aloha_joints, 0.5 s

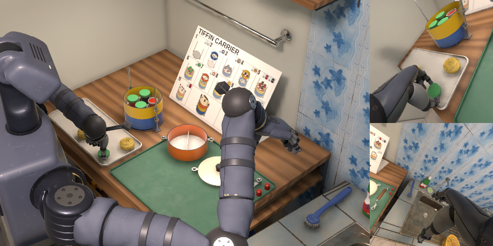R joints 84 46 -53 104 -117 99 -134, 570 -227 392, 0 0 -100, 100 0 0, 96, tips 15 -12 123, 21 106 124, 4 106 125, -13 107 122, -28 104 102. L joints 46 70 -89 131 27 -100 142, 336 365 32, 1 1 -100, -30 -95 -1, 22, tips 15 -19 124, 15 -70 125, 7 -44 69, -10 -40 61, -21 -39 55. Torso joints 710. Base. Camera -93 -1064 1332, 36 69 -63, 88 -47 -1
[0.809, 1.229, -1.562, 2.288, 0.473, -1.744, 2.479, 0.23, 0.015, -0.019, 0.124, 0.015, -0.070, 0.125, 0.007, -0.044, 0.069, -0.010, -0.040, 0.061, -0.021, -0.039, 0.055, 1.472, 0.809, -0.929, 1.820, -2.035, 1.733, -2.333, 1.00, 0.015, -0.012, 0.123, 0.021, 0.106, 0.124, 0.004, 0.106, 0.125, -0.013, 0.107, 0.122, -0.028, 0.104, 0.102, 0.710, 0.000, 0.000, 0.000]

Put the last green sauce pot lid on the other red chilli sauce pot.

[0.969, 1.354, -1.419, 2.243, 0.620, -1.651, 2.126, 0.08, 0.016, -0.032, 0.122, 0.016, -0.059, 0.123, 0.007, -0.044, 0.064, -0.010, -0.041, 0.058, -0.021, -0.040, 0.052, 1.472, 0.809, -0.929, 1.820, -2.035, 1.733, -2.333, 1.00, 0.015, -0.012, 0.123, 0.021, 0.106, 0.124, 0.004, 0.106, 0.125, -0.013, 0.107, 0.122, -0.028, 0.104, 0.102, 0.711, 0.000, 0.000, 0.000]
